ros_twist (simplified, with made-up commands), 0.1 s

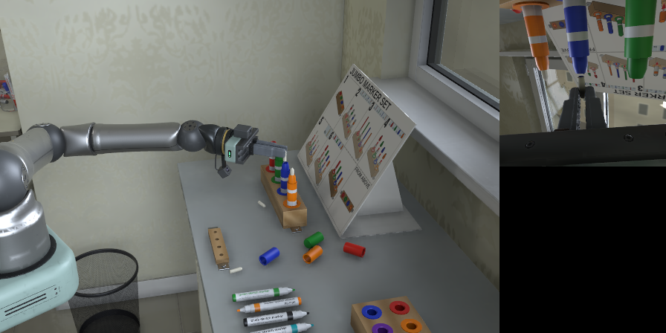R 643 -111 152, 52 -85 -5, 85 52 0, 6. Base. Camera -209 -1051 763, 56 69 -46, 77 -64 -2

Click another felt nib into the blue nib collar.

twist: {linear: {x: 0.000, y: 0.002, z: -0.010}, angular: {x: 0.00, y: 0.00, z: 0.00}}
gripper: {position: 0.000}
cmd_vel: {linear: {x: 0.000, y: 0.000}, angular: {z: 0.00}}
